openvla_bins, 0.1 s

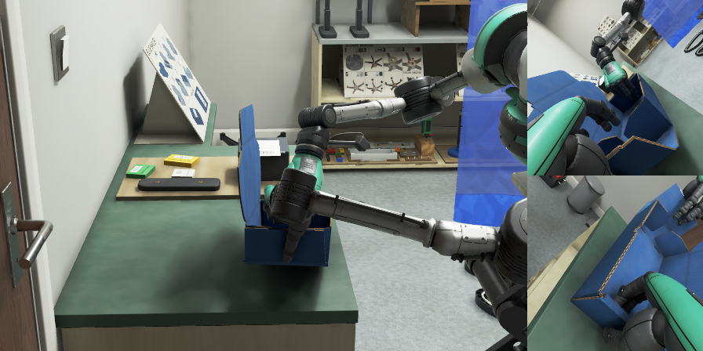R 75 97 1624, -22 92 33, -8 32 -94, 5, tips 14 35 124, 23 55 124, 6 55 123, -10 43 53, -22 42 50. L 45 102 1334, -13 72 68, -12 67 -73, 68, tips 14 -4 124, 24 -86 125, 6 -87 125, -10 -40 66, -22 -39 60. Base. Camera 682, -1 -94 -35

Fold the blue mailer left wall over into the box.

128 128 128 128 128 128 0 128 128 128 128 128 128 128 128 128 128 128 128 128 128 128 129 122 138 121 126 127 165 128 128 128 128 128 128 128 128 128 128 128 128 128 128 128 128 128 128
